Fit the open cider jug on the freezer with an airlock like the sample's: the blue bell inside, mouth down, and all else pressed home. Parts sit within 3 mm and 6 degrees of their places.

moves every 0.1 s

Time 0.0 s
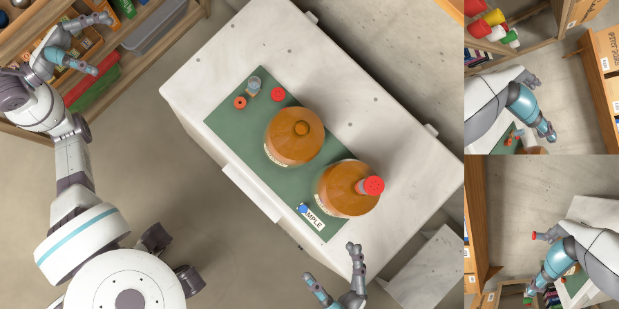C583 R556754218466482592583541538119t521486652i530630654m506630655e564863128 L423759346598483493490480403119t521513652i530370654m506370654e365877312

hold
B495500500
B484500500
B469500500
B455500500
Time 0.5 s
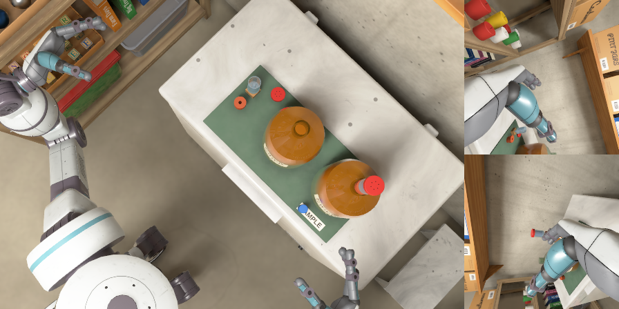C583 R550754213466482592583542538119t521486652i530630654m506630655e558863124 L416759342598483493489480403119t521513652i530370654m506370654e360877308

B446500500
B443500501
B447500501
B456500500
B469500500
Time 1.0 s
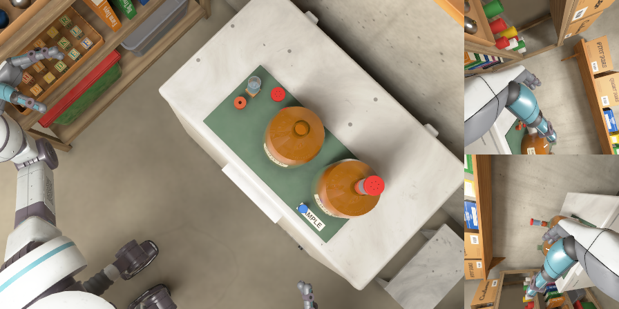C583 R526753195466482592583541538119t521486652i530630654m506630655e536863107 L392759323598483493490480403119t521514652i530370654m506370654e337877291

B484500500
hold
hold
hold
hold
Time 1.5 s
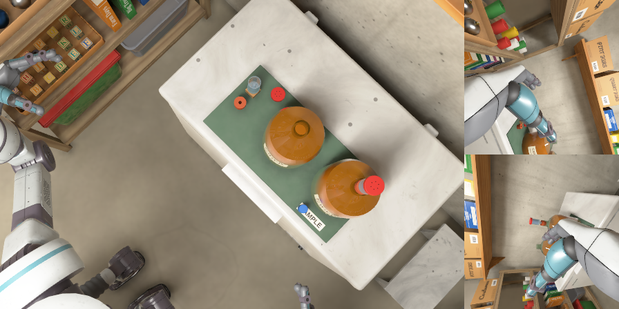C583 R525754195466482592583541538119t521486652i530630654m506630655e533863105 L392759323598483493490480403119t521514652i530370654m506370654e334877289

hold
hold
hold
hold
hold
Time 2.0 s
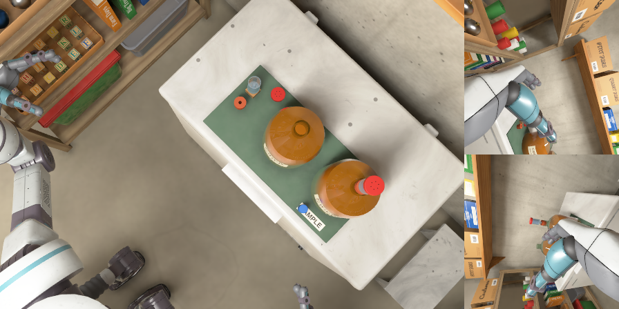C583 R525754195466482592583541538119t521486652i530630654m506630655e533863105 L391759323598483493490480403119t521514652i530370654m506370654e334877289

hold
Li499500500m500502500
Li497500500m500524498
Li494500500m500554482
Li493500499m502565454
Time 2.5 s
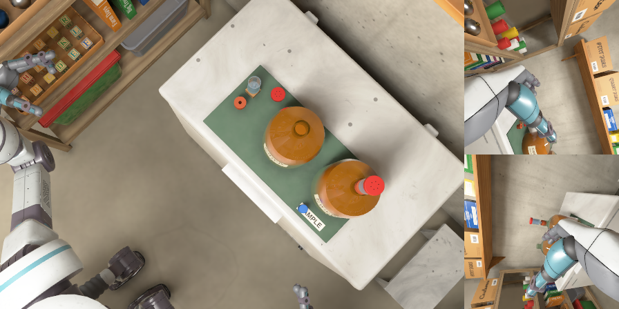C583 R525754195466482592583541538119t521486652i530630654m506630655e533863105 L391759323598483493490480403108t521514652i527370653m505400650e334877289

Lm503546449
Lm502519465
hold
Lm500502492
Li499501500m500500494
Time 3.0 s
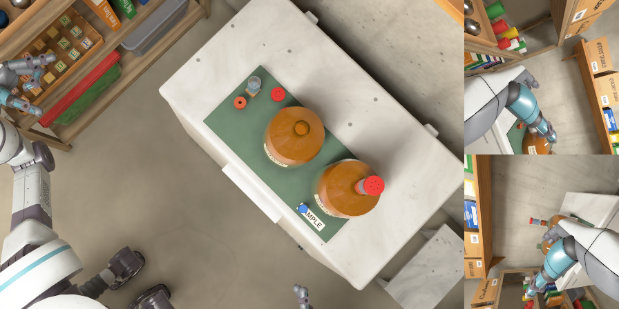C583 R525754195466482592583541538119t521486652i530630654m506630655e533863105 L391759323598483493490480403083t521514652i522374654m508446597e334877289

L505502501500500501500t500497501i500504501
L512506503500500502500t500493501i500506500
L523511506501499504500t500490501i500507499
L533516508502498507500t500490501i500507499
L541519509502498509500t500490500i500508499
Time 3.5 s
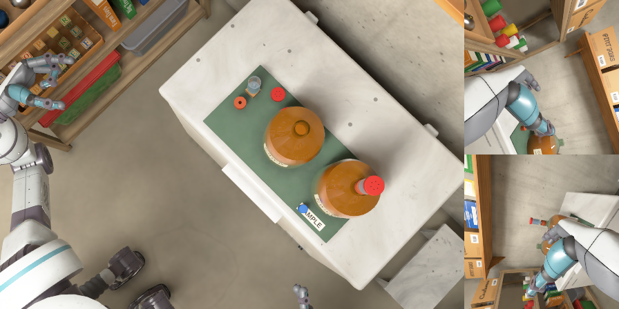C583 R525754195466482592583541538119t521486652i530630654m506630655e533863105 L403765325599491494493481402066t522502654i522387655m508445593e333878288

L545521510502498511500t500490500i500509500
L547522509502498513500t500489500i500510500e492489507
L547523509503497514500t500490500i500510500
L548522508503497514500t500490500i500505500
L548522507503497515500t500490500i500505500
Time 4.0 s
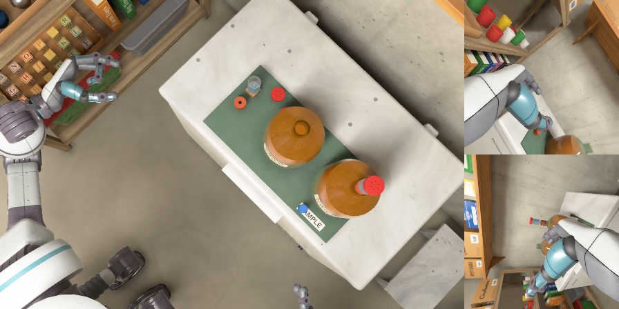C583 R525754195466482592583541538119t521486652i530630654m506630655e533863105 L429778330599516498500485401043t522486654i522400655m508445593e328871292

L547523507503497516500t500501500i500502500
L548523507503497516500t500489499i501516498m500501498
L548523506503497515500t499500500i500501500m500501500
L548523505503496515500t500497500i500499501e501450531
L544523504503497514500i499495501m500500501e508454529
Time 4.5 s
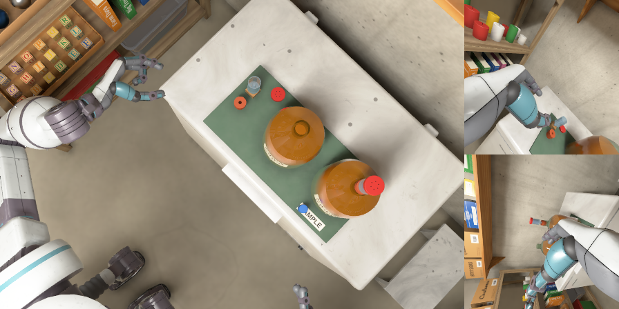C583 R525754195466482592583541538119t521486652i530630654m506630655e533863105 L452790333591541504508491401034t521481653i522406655m508446593e324848306

L539521503502497512500t500499500e515464525
L536520503502497510500t500499500e532486519
L539521503502498510500e546501516
L544525503502498510500
L546527504502498509500
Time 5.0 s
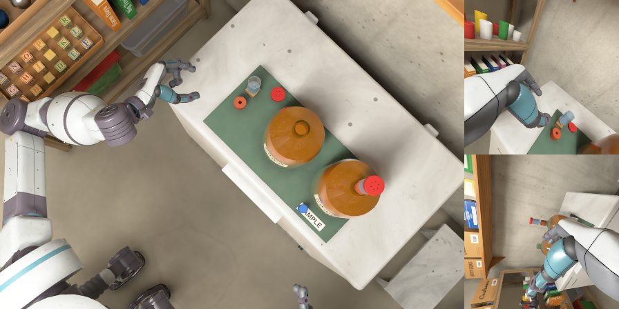C583 R525754195466482592583541538119t521486652i530630654m506630655e533863105 L477805334580560510514499401034t521480653i521405655m508446593e343841316

L545528504501499507500
L542528504
L537528504e528515496
L527523505
L517516504
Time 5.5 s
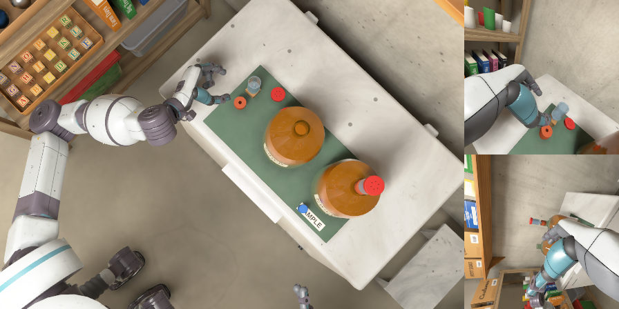C583 R525754195466482592583541538119t521486652i530630654m506630655e533863105 L496819336577563511514500401034t521480653i521405655m508446593e363849316

L508509502
hold
hold
hold
hold
L505504502
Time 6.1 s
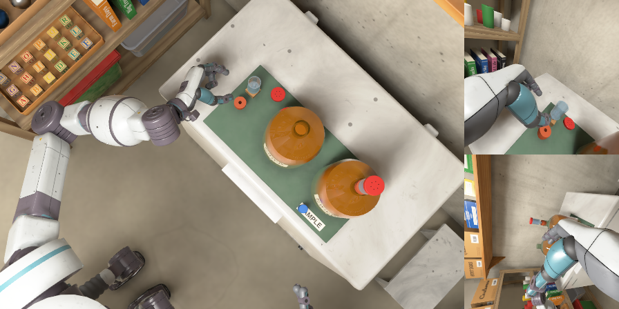C583 R525754195466482592583541538119t521486652i530630654m506630655e533863105 L498820337577563511514500401034t521480653i521405655m508446593e364850315

L511509503
L518515504
L524519504
L527520504e519508496
L526517504
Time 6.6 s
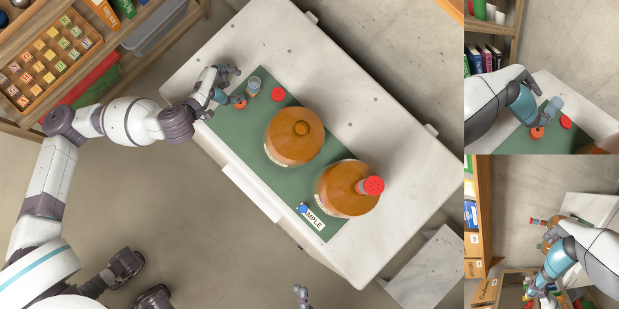C583 R525754195466482592583541538119t521486652i530630654m506630655e533863105 L508828338577563510514499401034t521480653i521405655m508446593e371854313

L521513504
L516509503t500498500i500502500
L512505503t500495500i501506500
L510503501t500495500
Lt500495500i501506500
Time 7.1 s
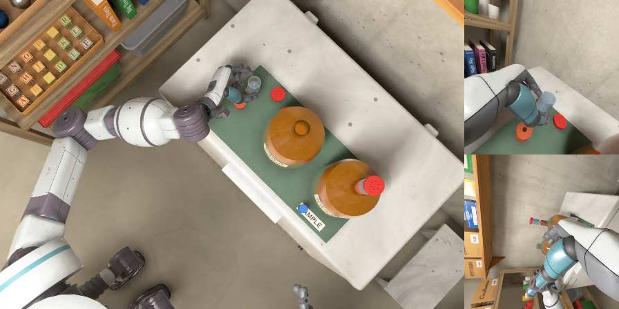C583 R525754195466482592583541538119t521486652i530630654m506630655e533863105 L516833340577563511514500401029t522477653i522408655m508446593e379857311

L501500501t500496500i500506500
Lt500496500i500506500
L500500500t500495500i500506500
Lt500495500i501506500
Lt500497499i501504499
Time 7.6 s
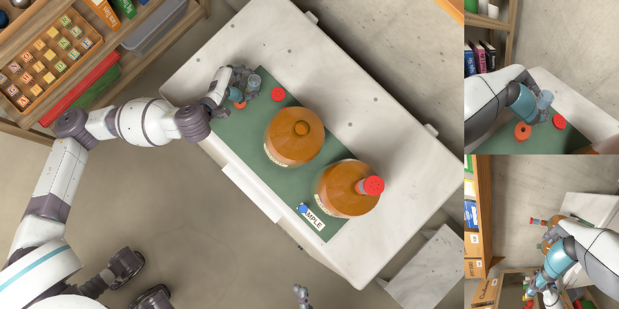C583 R525754195466482592583541538119t521486652i530630654m506630655e533863105 L517833340577563511514500401020t522471654i523416655m508446593e379857311

Lt500492498i501509498m500500497
Lt501486497i502513496m500501496
Lt501485497i502514497m500500496
Lt501484497i502515497m500500496
Lm500500496
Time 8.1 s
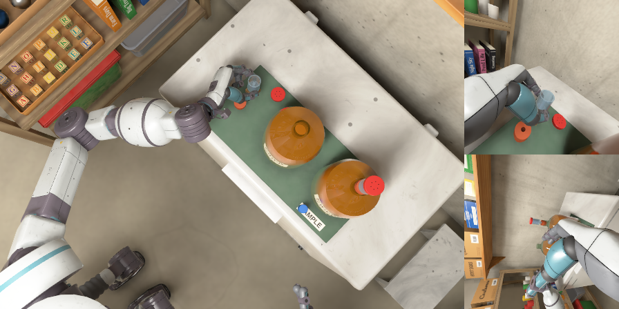C583 R525754195466482592583541538119t521486652i530630654m506630655e533863105 L517833340577563511514500401019t521471653i523417655m508446588e379857311

Li502514496m500500496
L500499500t502485497m500500496
L500494500
L500489500m500500496
L500484500e505491505
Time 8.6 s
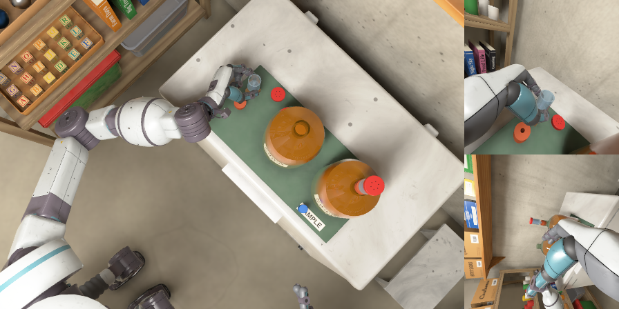C583 R525754195466482592583541538119t521486652i530630654m506630655e533863105 L517831340577563511514500401018t521471653i523417655m508446583e380856312

L499481500e505489506
L496478496501500500500m500498498e504490505
L492476491e501491505
L485482483502501500500
L480491477502501500500
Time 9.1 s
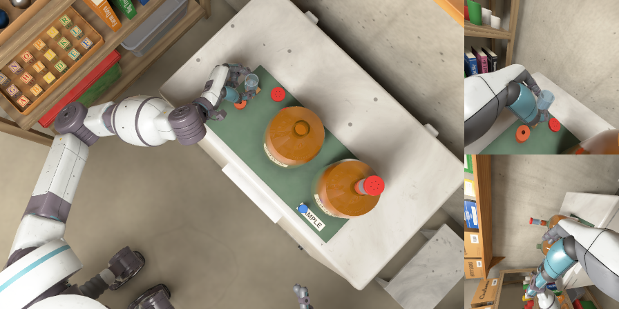C583 R525754195466482592583541538119t521486652i530630654m506630655e533863105 L514820336577563512514502401019t521471653i523417655m508444579e380852314

L481501478501501500500
L486508484501501500500
L492510491
L497509496e493501499
L500505499
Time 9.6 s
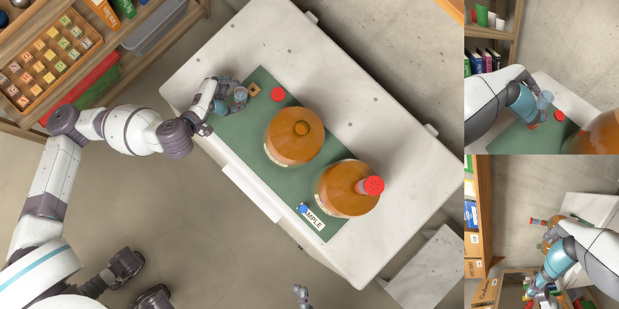C583 R525754195466482592583541538119t521486652i530630654m506630655e533863105 L507822329577562512513504401019t521471653i523417655m508444579e374854313

L500502500
hold
Lt503484497
hold
L499501500
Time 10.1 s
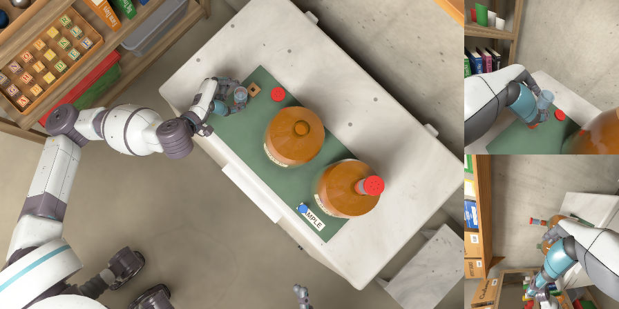C583 R525754195466482592583541538119t521486652i530630654m506630655e533863105 L507823329577562512513503401019t522470654i523417655m508444579e373854313

L499502499
L499503499
L500504500
L500504500
L500504500
